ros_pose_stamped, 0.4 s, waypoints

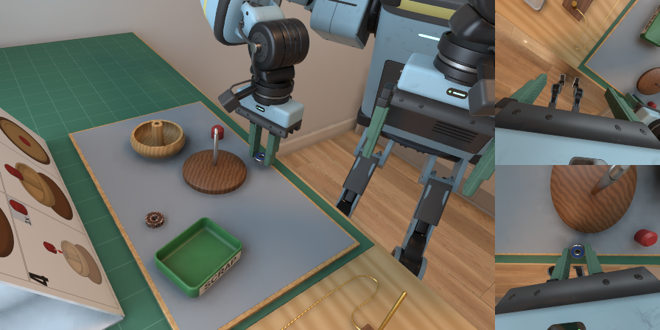R 426 -254 32, 1 0 -100, -18 -98 0, 27. L 502 -10 176, 0 0 -100, 0 -100 0, 110. Base. Camera 908 -41 426, -70 -35 -63, -51 86 9
right_pose: {position: {x: 0.4260, y: -0.2536, z: 0.0322}, orientation: {x: -0.996, y: 0.092, z: -0.003, w: 0.000}}
right_gripper: {position: 0.0268}
left_pose: {position: {x: 0.5019, y: -0.0103, z: 0.1756}, orientation: {x: 1.000, y: 0.001, z: 0.000, w: 0.000}}
left_gripper: {position: 0.1100}
base: {forward: 0.0000, left: 0.0000, turn_left: 0.000}

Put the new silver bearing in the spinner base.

right_pose: {position: {x: 0.4319, y: -0.2594, z: 0.1135}, orientation: {x: -0.996, y: 0.092, z: -0.003, w: 0.000}}
right_gripper: {position: 0.0000}
left_pose: {position: {x: 0.5017, y: -0.0103, z: 0.1757}, orientation: {x: 1.000, y: 0.001, z: 0.000, w: 0.000}}
